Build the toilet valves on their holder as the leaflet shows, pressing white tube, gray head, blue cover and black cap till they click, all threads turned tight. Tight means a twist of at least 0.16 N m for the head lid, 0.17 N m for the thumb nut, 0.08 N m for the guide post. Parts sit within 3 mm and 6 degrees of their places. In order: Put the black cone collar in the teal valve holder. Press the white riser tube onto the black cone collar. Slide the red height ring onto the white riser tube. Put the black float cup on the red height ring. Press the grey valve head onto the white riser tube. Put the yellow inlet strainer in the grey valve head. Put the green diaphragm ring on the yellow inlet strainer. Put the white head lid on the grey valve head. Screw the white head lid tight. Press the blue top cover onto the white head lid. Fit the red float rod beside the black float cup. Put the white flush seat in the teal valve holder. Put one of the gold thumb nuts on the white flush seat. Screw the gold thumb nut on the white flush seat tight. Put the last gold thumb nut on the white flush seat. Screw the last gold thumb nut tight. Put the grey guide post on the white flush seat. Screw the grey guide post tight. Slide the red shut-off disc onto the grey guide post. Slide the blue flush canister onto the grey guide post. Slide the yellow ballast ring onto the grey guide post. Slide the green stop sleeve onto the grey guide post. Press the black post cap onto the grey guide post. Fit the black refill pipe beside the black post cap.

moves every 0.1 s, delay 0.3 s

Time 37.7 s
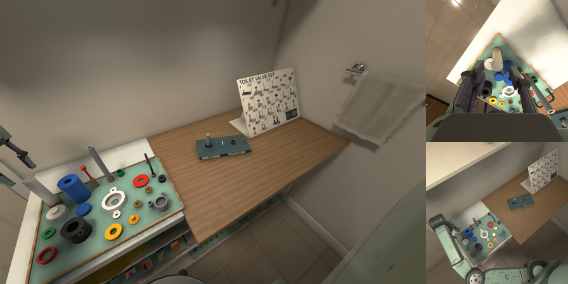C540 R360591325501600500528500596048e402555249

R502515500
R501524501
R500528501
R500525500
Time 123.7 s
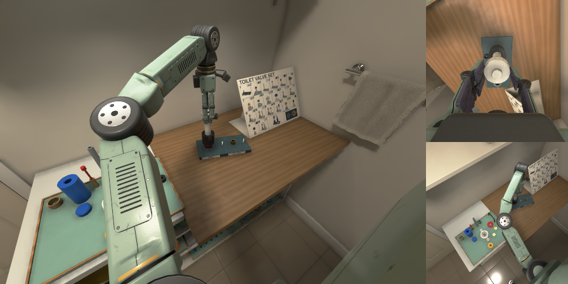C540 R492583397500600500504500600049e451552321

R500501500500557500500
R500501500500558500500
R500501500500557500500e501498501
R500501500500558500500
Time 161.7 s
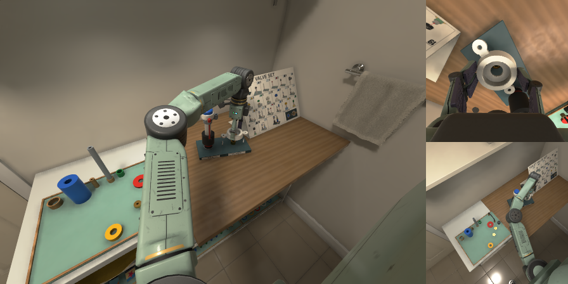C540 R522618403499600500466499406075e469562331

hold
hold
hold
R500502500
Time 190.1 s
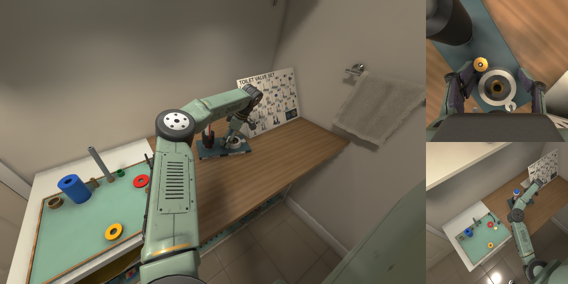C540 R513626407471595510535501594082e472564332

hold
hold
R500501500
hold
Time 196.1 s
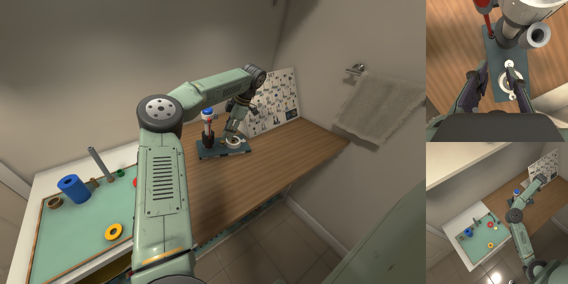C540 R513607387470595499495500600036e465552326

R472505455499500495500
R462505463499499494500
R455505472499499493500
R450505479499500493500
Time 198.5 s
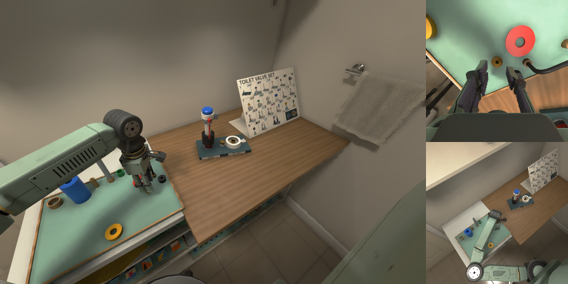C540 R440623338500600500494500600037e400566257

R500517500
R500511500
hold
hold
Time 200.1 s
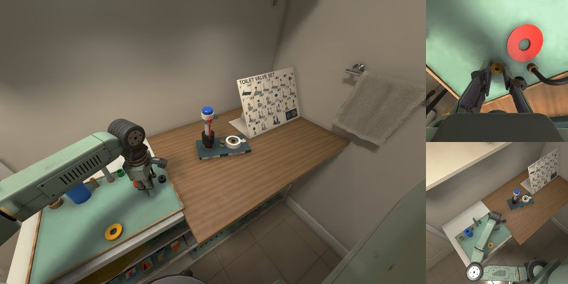C540 R440628338500600500494500600023e399569257

R548489510499494500500
R551493514500493500500
R552495517500491499500
R551496521500490499500e520495547
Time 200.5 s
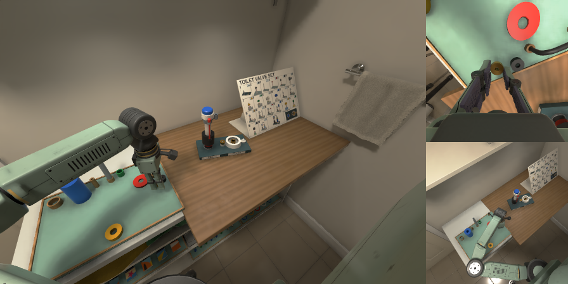C540 R454621340499600499488501599023e402563266

R550497525500489499500
R547497528501488500500
R546496530501488500500
R545496530501489500500
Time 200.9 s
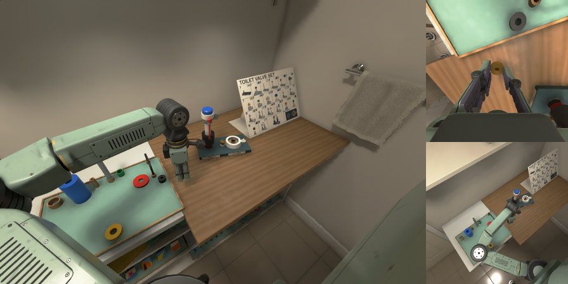C540 R475619348500600499474501597023e411560286

R544496532501489500500
R544496533501488500500
R543497533501489499500
R543497532501490499500
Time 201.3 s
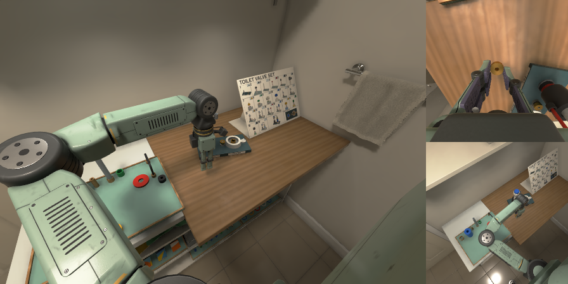C540 R494618361499600499458501591023e425557304

R543496532501490500500
R543496531501491500500
R542496530501493500500
R537497525501494500500
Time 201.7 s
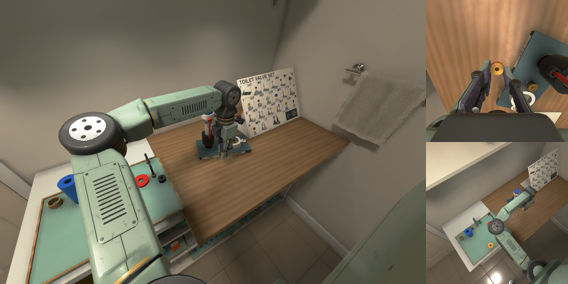C540 R513616375500600499444501583023e443556318

R528498518501496500500
R516499510
R506500505
hold
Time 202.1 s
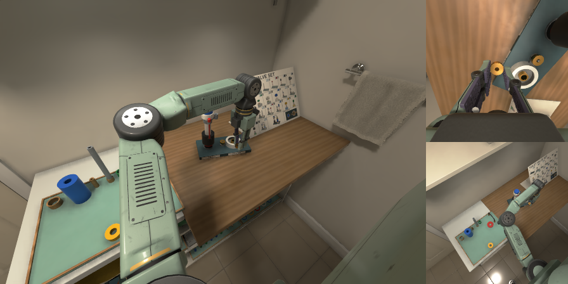C540 R528615385500600499437500578023e459557326

R499500500
hold
B504497500
B514491501
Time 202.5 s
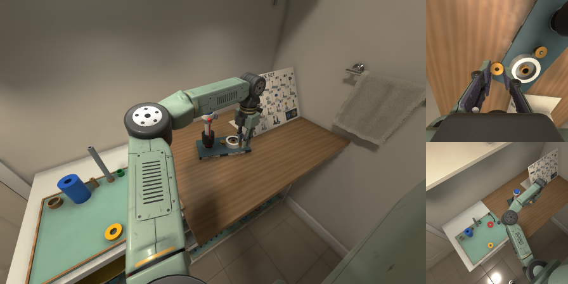C540 R530615386500600500437500578023e461557327

B527482502
B535476502
B535476502
B526482502
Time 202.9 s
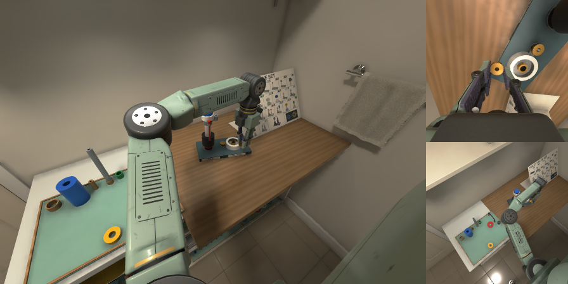C539 R530615386500600500437500578023e461557328

hold
hold
hold
hold
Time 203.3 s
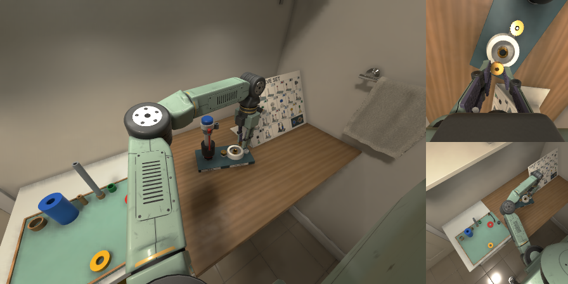C540 R530615386500600499437501578023e461557327

hold
hold
hold
R507498502500494500500
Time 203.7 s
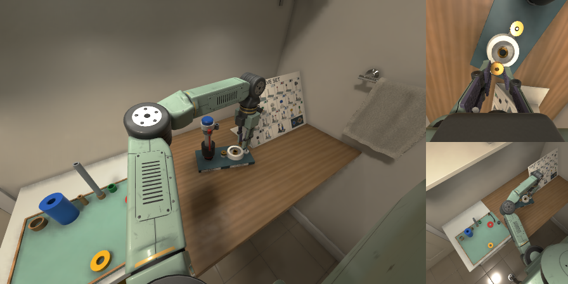C540 R530615386500600500437500578023e461557327

R513496505500488500500
R517497506500486500500
R515502505501487500500
R510510503501492500500
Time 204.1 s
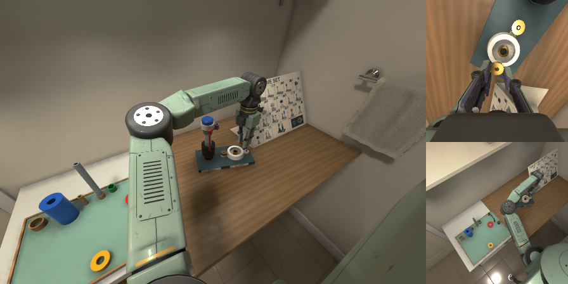C540 R532614387500600500431500572023e464557328

R504516502500497500500
R501513500
hold
hold
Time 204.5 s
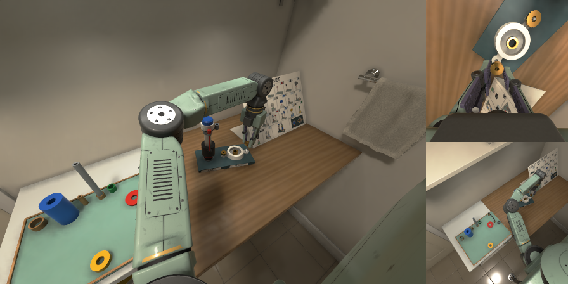C540 R537618388500600500423500563023e468558329

hold
R500502501
R500504501
R500507500
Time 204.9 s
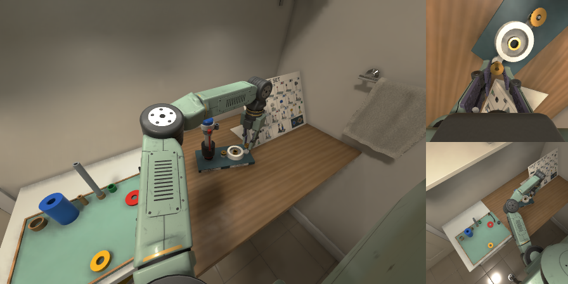C540 R537619388500600500423500563023e468559330

R500508500
R500506500
hold
hold
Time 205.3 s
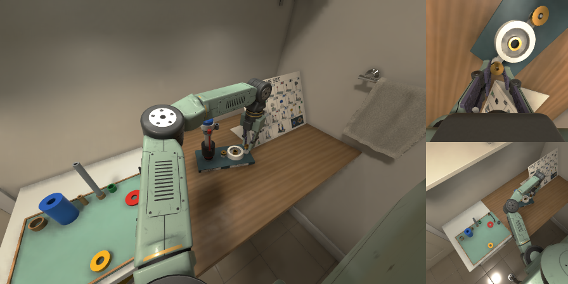C540 R537621388500600500423500563023e468560330

hold
R500503500
R500506500
R500507500
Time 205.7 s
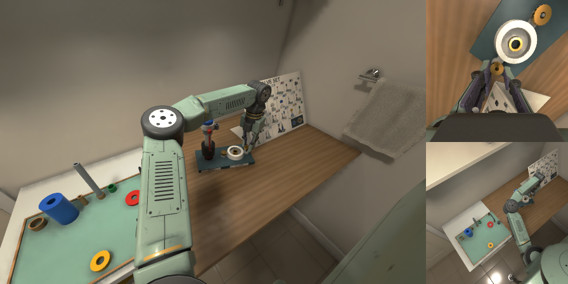C540 R537622388500600500423500563023e468561330

R500505500
hold
R500501500500503500500
R500501499500519500500
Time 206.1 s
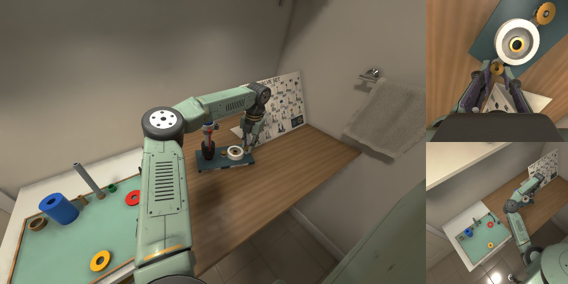C540 R537624388500600500423500563023e468562330

R501501498500538500500
R501501498500548500500
R501500498500547500500
R500500499500530500500
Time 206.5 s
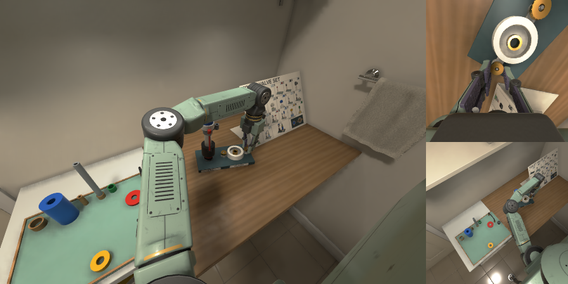C540 R537624388500600500442500581023e467562330

hold
hold
hold
R497500502502491501540
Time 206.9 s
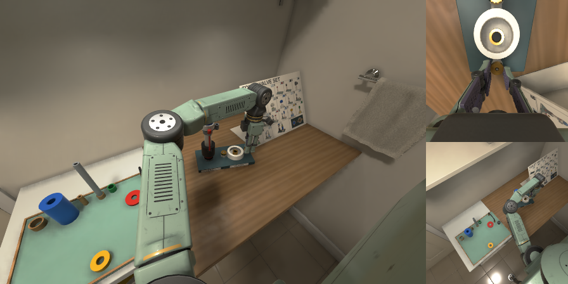C540 R537624387500600500483500599023e467564331

R495500505504482502540
R494500507505477503540
R494500507505477503540
R495500506505477502540
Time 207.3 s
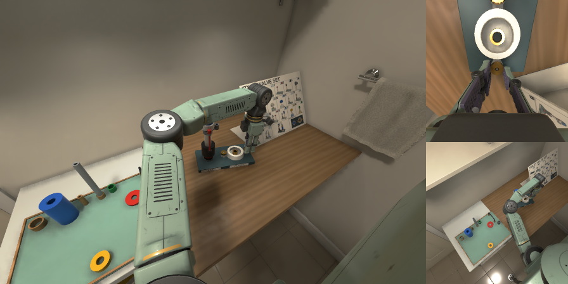C540 R537624388499600502472498596029e467563330

R495500505504478502533
R495500505504478502500
R497499506504479502500
R502499508503486502500
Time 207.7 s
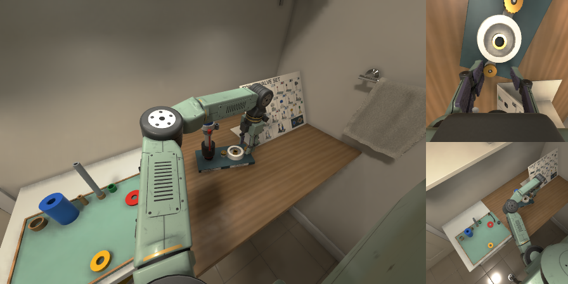C540 R534624390494600507443490581061e467561330

R506500510
R503500509
R495499505
R483499490
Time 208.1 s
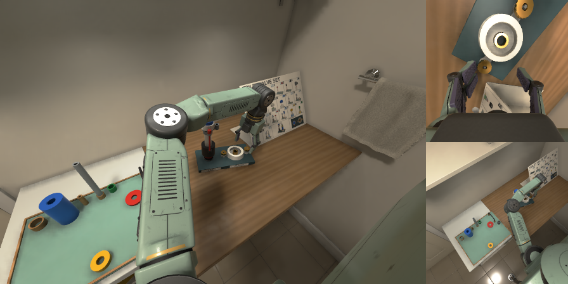C540 R535624394489599509428486568077e471560330

R474499477
R480500478
R495501490
R514501510
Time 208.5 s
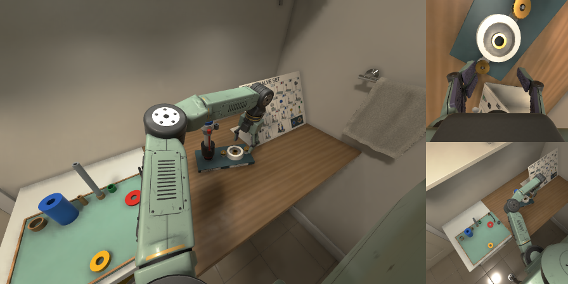C540 R530624390490599510428486568078e465558329

R525500523
R517500521
R500499510
R482499491
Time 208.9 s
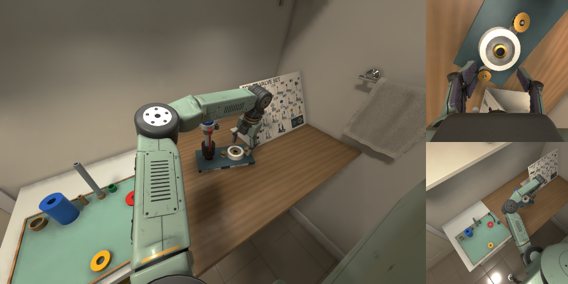C540 R533624392490599509428486568077e469559330

R473499477
R479500478
R496500490
R514501510
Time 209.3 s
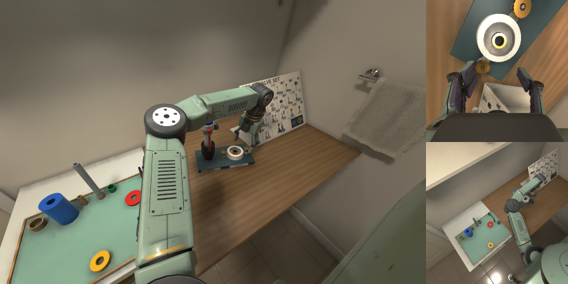C540 R530624390490599509428486568078e465558329

R525500523
R516500521
R500499510
R482499491
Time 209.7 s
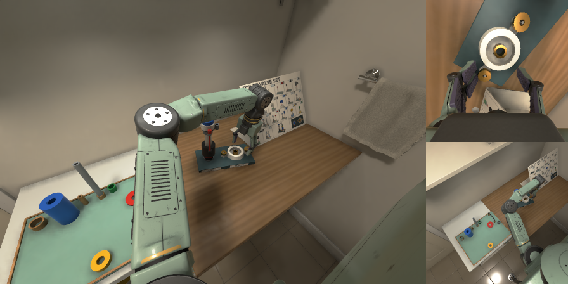C540 R533624392490599509428486568077e469559330

R473499477
R480500479
R495501490
R514501509
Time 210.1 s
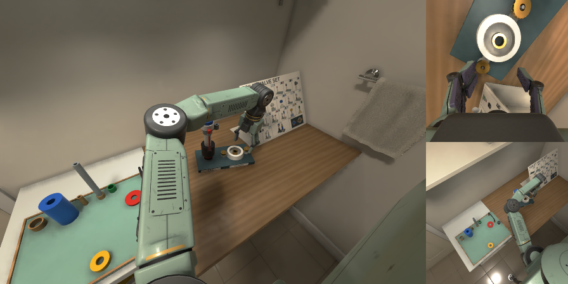C540 R530624390490599510428486568078e465558329

R524500523
R517499522
R500500510
R483499491
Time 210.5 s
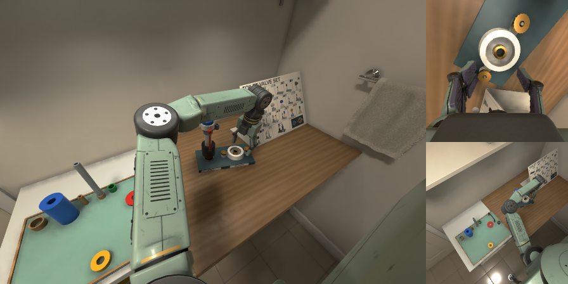C540 R533624392490599509428486568077e469559330

R474499477
R480500479
R495500490
R513501509
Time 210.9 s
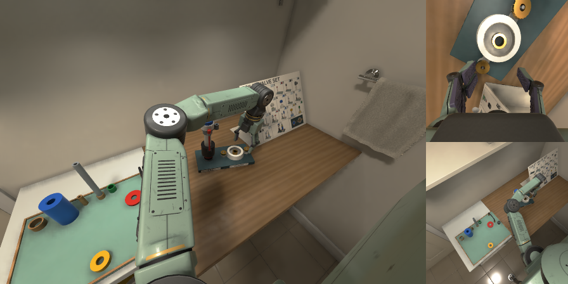C540 R530624390490599509428486568078e465558329

R524501523
R517500522
R501499510
R483498491
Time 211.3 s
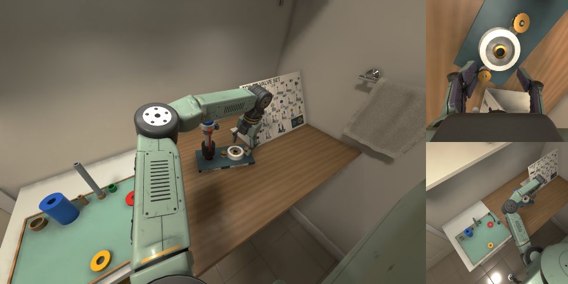C540 R533624392490599509428486568077e469559330

R473499477
R479500478
R495500489
R514501510
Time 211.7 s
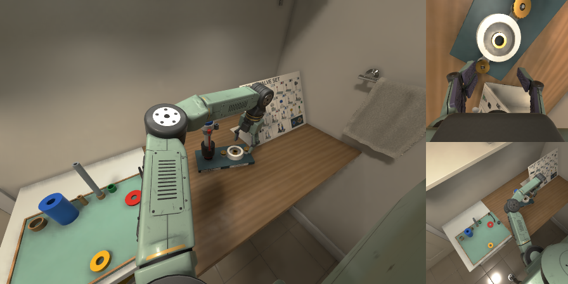C540 R530624390490599510428486568078e465558329

R525501523
R516500521
R500499510
R482498491
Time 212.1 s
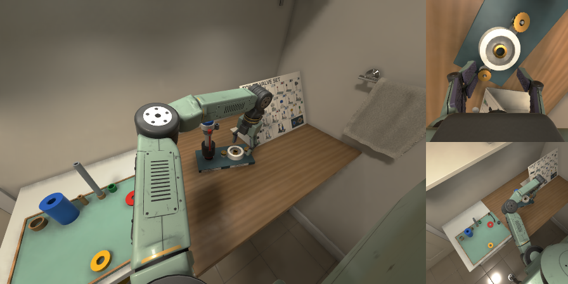C540 R533624392490599509428486568077e469559330

R473499477
R479500478
R495500490
R514501510
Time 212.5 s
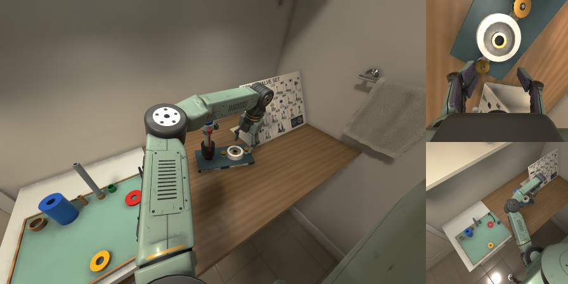C540 R530624390490599510428486568078e465558329

R525501523
R517500521
R501499510
R482498491
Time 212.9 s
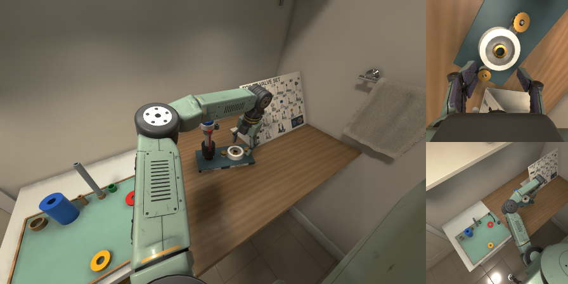C540 R533624392490599509428486568077e469559330

R473499477
R479500478
R494501489
R514501509
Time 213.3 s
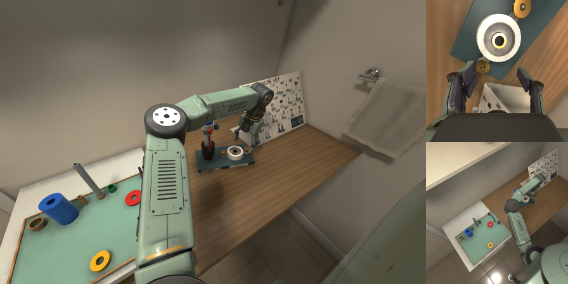C540 R530624390490599509428486568078e465558329

R525500523
R517500521
R500499510
R482499491
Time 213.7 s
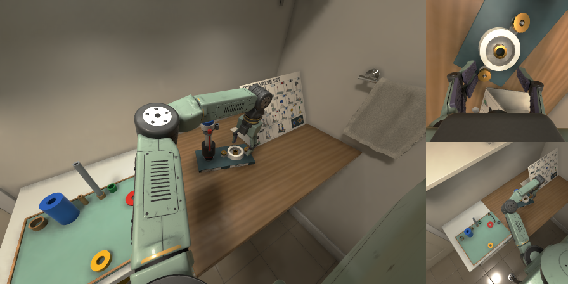C540 R533624392490599509428486568077e469559330

R473499477
R479500478
R495500490
R514500509
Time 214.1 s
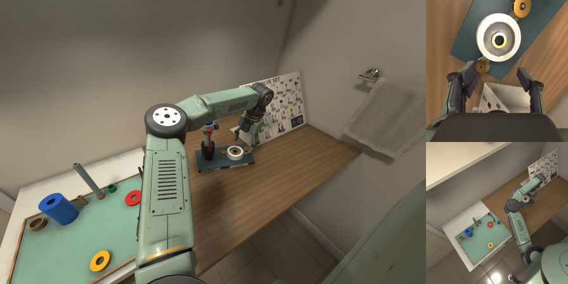C540 R530624390490599509428486568078e465558329

R524500523
R517500522
R501500510
R483499490
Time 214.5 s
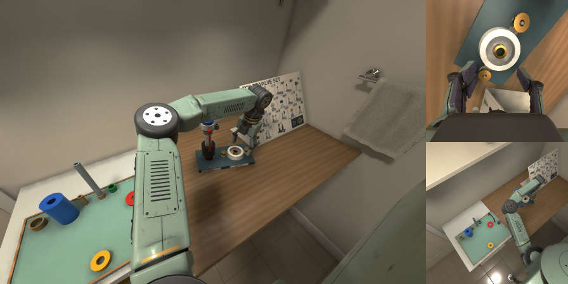C540 R533624392490599509428486568077e469559330

R473499477
R479500478
R493500488
R500501495
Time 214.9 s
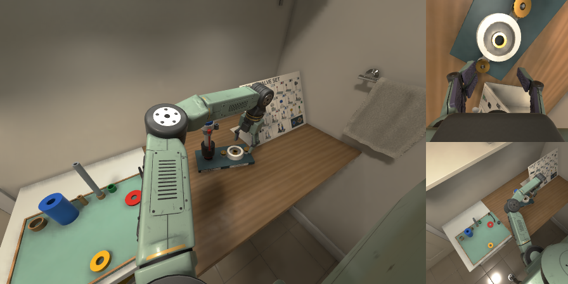C540 R530624390490599509428486568078e465558329

hold
hold
hold
R513500514
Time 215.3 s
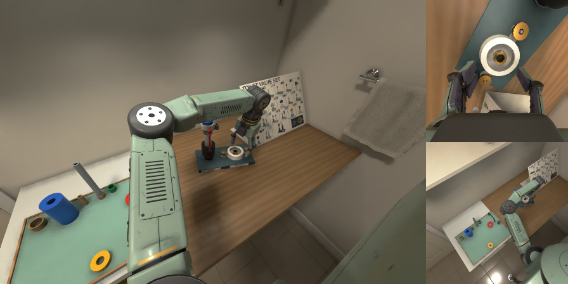C540 R528624387489599510428486568077e462557327

R524500526500500499500
R518500522
R501500510
R483499491
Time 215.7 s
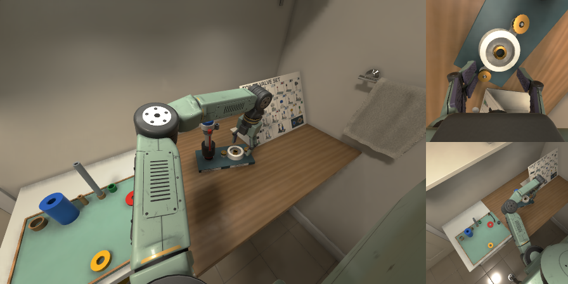C540 R533624392490599509428486568077e469559330

R474499477
R480500478
R495501489
R514501509
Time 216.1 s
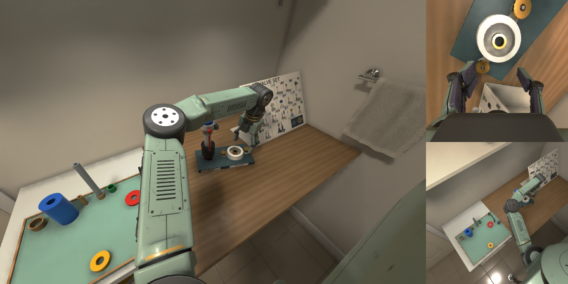C540 R530624390491599510428487568078e464558328

R525501523
R518500522
R501499511
R483498491
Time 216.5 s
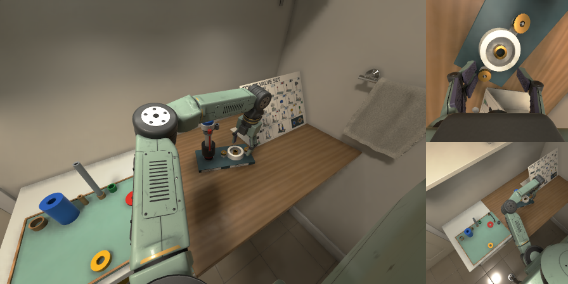C540 R533624392490599509428487568077e468559330

R474499476
R480500477
R494501488
R509501504
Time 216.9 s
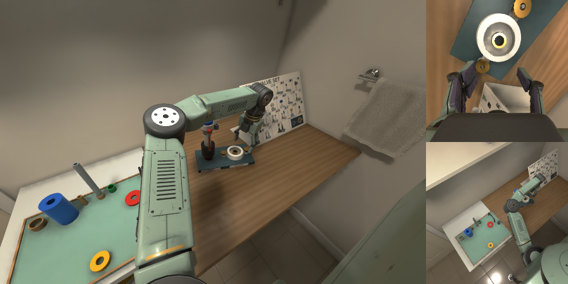C540 R530624390491599510428487568078e464558328

R518501514
R518501508496498497500
R514500497494496493500
R509500492494495492500
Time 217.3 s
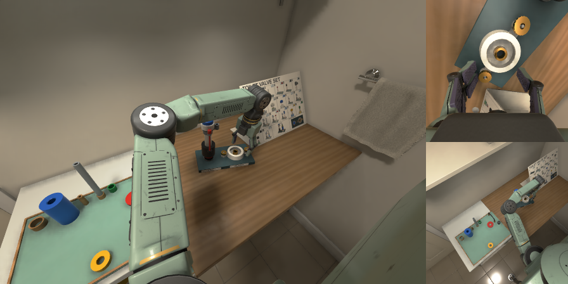C540 R532624390490599510428486568077e466558329

R506500494495496494500
R504500496
hold
hold
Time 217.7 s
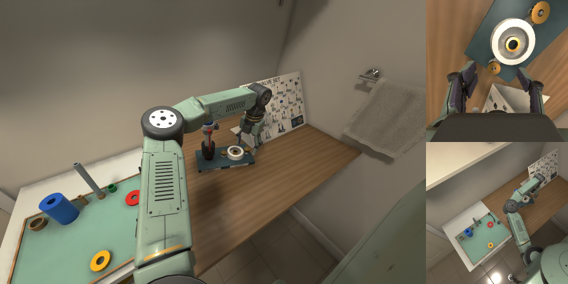C540 R536624389499600501423499564077e467562330

hold
R500501500500500500460
R500501500500500500460
R500500500500500500460
